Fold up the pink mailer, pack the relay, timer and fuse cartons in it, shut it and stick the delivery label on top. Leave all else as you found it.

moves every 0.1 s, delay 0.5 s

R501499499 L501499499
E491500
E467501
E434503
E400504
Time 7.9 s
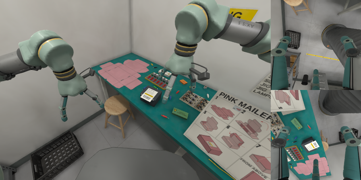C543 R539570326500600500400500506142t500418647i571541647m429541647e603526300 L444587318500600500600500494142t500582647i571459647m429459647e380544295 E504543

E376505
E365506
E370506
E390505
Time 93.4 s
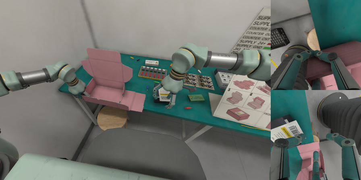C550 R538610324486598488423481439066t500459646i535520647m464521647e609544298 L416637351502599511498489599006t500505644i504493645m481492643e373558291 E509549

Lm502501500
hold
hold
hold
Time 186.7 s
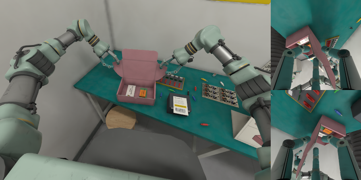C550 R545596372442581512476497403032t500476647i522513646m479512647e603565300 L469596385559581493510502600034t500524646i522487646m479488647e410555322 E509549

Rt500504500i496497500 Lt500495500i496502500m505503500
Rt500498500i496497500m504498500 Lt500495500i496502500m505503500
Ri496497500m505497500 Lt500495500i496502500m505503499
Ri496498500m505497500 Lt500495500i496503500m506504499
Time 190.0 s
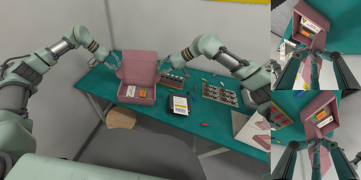C550 R536595363439576520421443477001t500489644i508502647m499506646e612562295 L474595373564577501432556547002t500508646i508494647m499490646e398562315 E509549

R491513478498505503500m514477484 L505512477496494496500t500488494i480511487m502519494
R492516473504500501500 L502515473503499497500
R493517471507497500500 L500517473506502497500t500485493i478512485m502520494
R494519473509496500500m509476487 L498519474508503497500t500484492i477513484m502521493
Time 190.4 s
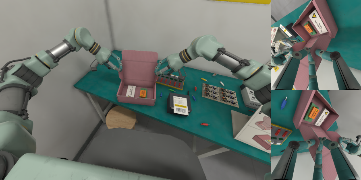C550 R532596362438575522426434514006t500490644i511503648m505511644e613560294 L477596370565576502425565511009t500508645i512494648m506486642e397565314 E509549

R495520474511496499500 L497521475510504497500t500483491i476513483m503522492
R495521475511495499500 L497523476511505497500t500482490i475514482m504523492
R495522475511495499500t500515492m507474488 L497524476511505498500
R496523477511494499500 L496525478511505498500t500480489i474515481m504525491
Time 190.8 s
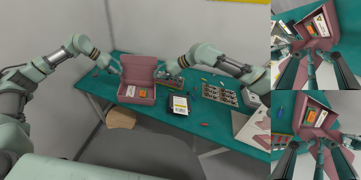C550 R531599356439574528426434515009t500489644i511502648m510513642e617562290 L478599363566574508425566508010t500509646i512493649m507485642e391569308 E509549

R496523479511495499500t500514493i474490482m506477489 L497525479510505498500t500480488i473515480m505526490
R497517484507496500500t500510496i479493487m502480494 L498520485506504498500
R497510489502497501500t500506498i485496491m496482498 L499513490
R498505494t500504499i488498494m493484500
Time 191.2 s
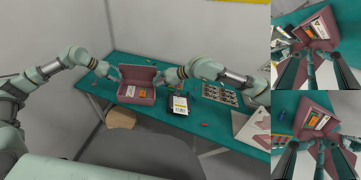C550 R530605349441572537423436502010t500488644i511502648m511513641e621568285 L476605357568571518427565521010t500509646i512494648m508485641e383573300 E509549

Rt500505498i488497493m495483499 Li475515481m504528490
Rt500507498i487496493m497482498 L501505496496502500500
Rt500508497i486495492m499482497
Rt500509496i485495491m500481496 Lt500479488m503529490
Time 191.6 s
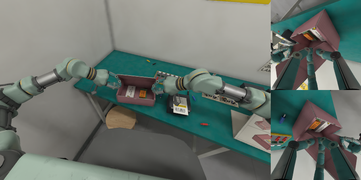C550 R529611344441568544422438492011t500487645i510502648m510514642e623574281 L475610353569568525428562532010t500509646i511494648m508484641e379576295 E509549

R499502498t500504498i492497496m501492498
R499502497t500499500i500500499m499500500
R499502496t500498500i501501500m498501500 L501504497m502530490
R499501495t500497500i502501499m497500500 L501504497
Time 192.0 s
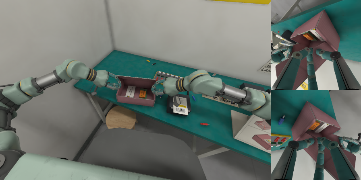C550 R529611344441568543422438491011t500486646i510502648m509514642e623574281 L475610352569568525428562533010t500509646i510494648m508484641e379576294 E509549

R498501490t500496500i503502499m496500500
R496500481t500492501i510506499m486501502
R499500474500499500500t500482501i516511499m472503503 Li476515481m501531490
R505500470t500478500i519513499m469507503
R515494472500495498500t500475500i520514499m468508502
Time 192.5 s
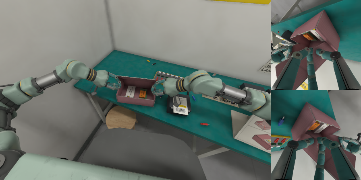C550 R529611343440568542423437492015t500484646i512503648m508517642e623574280 L475610352569568525428562533010t500509646i510494648m508485641e379576294 E509549

R523482475500488495500t500476500i520513500m472508501
R527467479499479490500t500486500m480505500
R525454483499471487500t500496500 Lt501478487i476514482m500532491
R518446488499465485500t500502500m495501500
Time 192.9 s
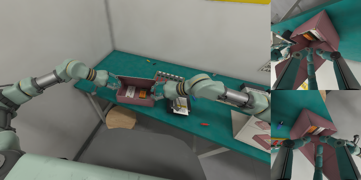C550 R529612336440568541423437491042t500467647i526513647m484519645e626575277 L475610352569568525428562533010t500509646i510495648m508485641e379576294 E509549

R507445496499461483500i501501500
R493450507498458482500
R476459521498457481500
R463467531498456481500 Li477514482m499533490
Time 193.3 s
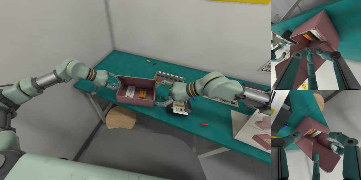C550 R537604328440574529420444476088t500445647i545525647m457526646e631564273 L475610353569568525428562532009t500509646i510495648m508485641e379576294 E509549

R455474537499457481500
R453479538499460482500
R455487537500465484500
R457495536500470486500
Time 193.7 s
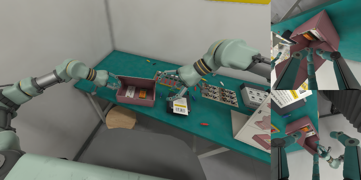C550 R537587329449586501430459441089t500447647i545526647m455527646e622547286 L475610353569568525428562532009t500509646i510494648m508485642e379576295 E509549

R459504534500474488500
R462509530500478490500
R468512522501482492500
R475514511501487494500
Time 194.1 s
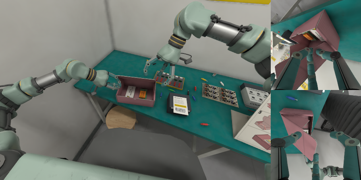C550 R522580341473594480458470414089t500447647i545526647m455527646e591535306 L475610352570567525428562532010t500509646i510494648m508485641e379576294 E509549

R485515498
R493516488501497498500
R498516483
R499517481 Lt501478486m498533491
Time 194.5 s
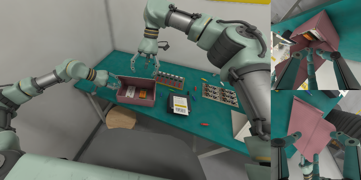C550 R509582351491596474481473406089t500447647i545526647m455527646e561534313 L475610352570567525428562532010t500509646i510494648m508485641e380576294 E509549

R498520482
R498522484502500500500
R499524487505500499500
R500524490511500498500
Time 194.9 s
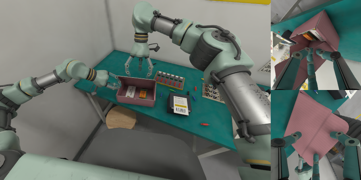C550 R506588350497597475486474404089t500447647i545526647m454526646e557537314 L476610352569568525428562532010t500509646i511495648m508485641e380576294 E509549

R501525494519500497500i500502500m500503501
R500522497522500497500i500503501m500501501
R501515500517500499500i500502501 Lt501476486m496532492
Rm500499500
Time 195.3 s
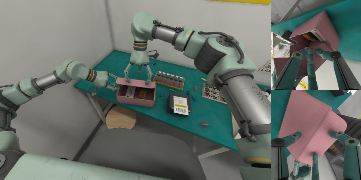C550 R505594345497597477486476404088t500447647i546524646m455525646e562541314 L476611352570567525429562533010t500510646i511495648m509485641e379576294 E509549

Lt501476485
Ri499497501m500498499
hold
Ri498495501m500497500 Lt501479488i480512486m498526494
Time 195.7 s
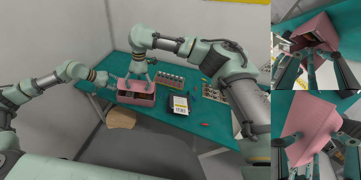C550 R505601345501600497486497401091t500447647i546529646m454528647e567544314 L475611352570567525428562533010t500510646i511495648m509485641e380576294 E509549

L503501497t500491496i491505495m500510498
Ri498494501 L503501496t500501500i501500500m499500500
Ri498493500 L503501495t500502500i501499500m498499500
L502500494t500503499i502498499m496499500
Ri497494500 L501501487t500503500i502498499m495499501
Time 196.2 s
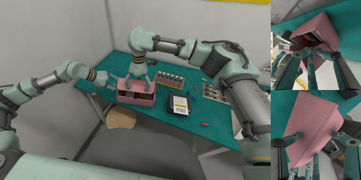C550 R505601345501600499486499401091t500447647i546530646m455527646e568545314 L475611352569568525428562533010t500510646i511495648m509485641e380576294 E509549

Ri497495500m499497500 L499502478t500510500i506495499m483494503
Ri496495500 L497504471t500520500i512491499m471492504
L494504469t500524500i517488499m460491502
Rm498495500 L483501477502503501500t500519500i517489499m459488499
